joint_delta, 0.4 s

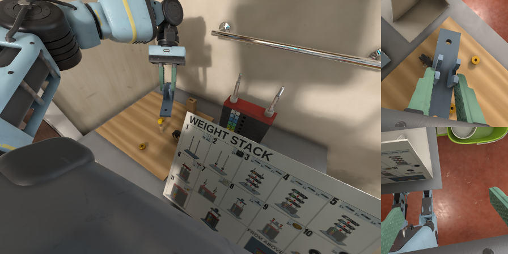R joints 148 67 -75 130 -47 114 -106, 280 -292 368, -1 0 -100, 0 -100 0, 110. L joints 134 37 -113 63 132 -110 51, 518 298 242, -50 -20 -84, -41 91 2, 26. Torso joints 428. Base. Head 27 48. Camera 173 36 515, 60 30 -74, 45 -89 0

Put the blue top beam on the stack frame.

R501501501499501502499500 L607546520516619557827474 T499 B500500500 E500500
